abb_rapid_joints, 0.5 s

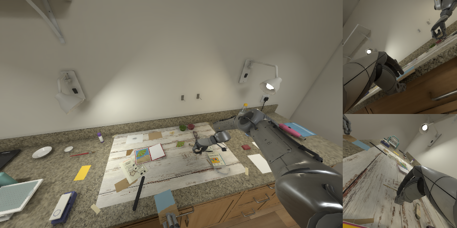R joints 74 47 -129 46 -152 -62 -126, 647 -324 932, 7 32 -94, 21 92 33, 0, tips 19 46 122, 20 58 123, 7 48 70, -11 45 61. L joints -12 4 -74 83 -97 -80 104, 322 -61 907, 73 11 -67, -67 -10 -74, 27, tips 15 -29 134, 25 -72 135, 7 -73 135, -11 -43 71. Torso joints 905. Camera 142 -22 1625, 83 -19 -53, -22 -98 0
T_ROB_R: MoveAbsJ [73.7,47.0,-128.7,46.5,-152.3,-62.0,-126.0], vmax, fine, tool0;
T_ROB_R: g_MoveTo 0.0;
T_ROB_R: Set_thumb [19.0,46.5,121.7];
T_ROB_R: Set_index [19.6,58.1,122.6];
T_ROB_R: Set_middle [6.8,47.7,69.6];
T_ROB_R: Set_ring [-10.8,45.5,61.5];
T_ROB_L: MoveAbsJ [-11.9,4.3,-73.7,83.0,-97.2,-80.1,103.9], vmax, fine, tool0;
T_ROB_L: g_MoveTo 27.2;
T_ROB_L: Set_thumb [15.0,-29.0,134.1];
T_ROB_L: Set_index [25.2,-71.9,135.2];
T_ROB_L: Set_middle [6.7,-72.9,135.4];
T_ROB_L: Set_ring [-11.1,-43.2,71.5];
Set_torso [904.6];

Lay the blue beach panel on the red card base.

T_ROB_R: MoveAbsJ [73.7,47.0,-128.7,46.5,-152.3,-61.9,-126.0], vmax, fine, tool0;
T_ROB_R: Set_thumb [19.5,49.1,120.5];
T_ROB_R: Set_index [20.6,55.1,121.5];
T_ROB_R: Set_middle [6.8,47.8,69.6];
T_ROB_R: Set_ring [-10.8,45.5,61.4];
T_ROB_L: MoveAbsJ [-10.1,4.2,-71.9,83.0,-95.5,-78.4,103.4], vmax, fine, tool0;
T_ROB_L: Set_thumb [15.2,-29.5,133.9];
T_ROB_L: Set_index [25.2,-72.1,135.2];
T_ROB_L: Set_middle [6.7,-73.1,135.5];
T_ROB_L: Set_ring [-11.1,-43.2,71.7];
